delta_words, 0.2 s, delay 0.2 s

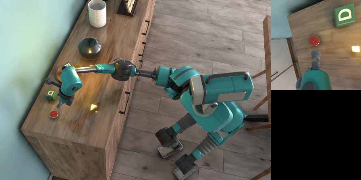R -264 1009 566, -41 90 -13, 17 21 96, 40. Camera 1898, 7 83 56, 100 -8 0

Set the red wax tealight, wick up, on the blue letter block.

R left 9 down 22 near 4 cw 1 tipright 1
